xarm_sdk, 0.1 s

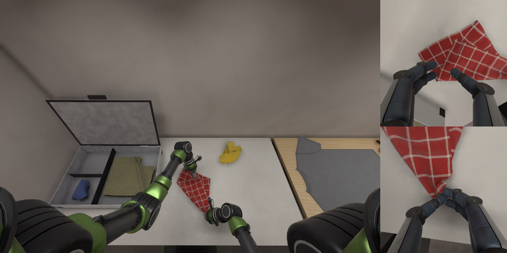R 225 -122 51, 21 0 -98, 31 -95 6, 0, tips 0 -2 145, 12 7 147, -12 9 144. L 447 -2 120, 4 -1 -100, -83 -56 -3, 25, tips 0 22 145, 12 -21 146, -12 -20 146. Base. Head 0 52. Camera 107 -1 1036, 62 0 -79, 0 -100 0
right.set_servo_cartesian([224.6, -121.7, 50.6, 176.4, -11.5, 18.6])
right.set_gripper_position(0)
right.move_thumb(0.0, -2.2, 144.6)
right.move_index(11.5, 7.0, 147.4)
right.move_middle(-11.5, 9.4, 144.3)
left.set_servo_cartesian([447.3, -2.3, 119.6, -178.4, -1.6, -56.2])
left.set_gripper_position(168)
left.move_thumb(0.0, 21.6, 145.1)
left.move_index(11.5, -20.8, 146.5)
left.move_middle(-11.5, -20.3, 146.4)
base.move(0.0, 0.0, 0.0)
head.move(0.1, 51.9)

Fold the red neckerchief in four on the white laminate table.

right.set_servo_cartesian([224.5, -121.6, 50.6, 176.4, -11.5, 18.6])
right.set_gripper_position(1)
right.move_thumb(0.0, 11.4, 137.5)
right.move_index(11.5, -7.4, 141.3)
right.move_middle(-11.5, 4.1, 142.3)
left.set_servo_cartesian([442.1, -33.8, 94.4, -180.0, -0.1, -64.7])
left.set_gripper_position(171)
left.move_index(11.5, -20.6, 146.4)
left.move_middle(-11.5, -20.2, 146.4)
base.move(0.1, 0.1, 0.0)
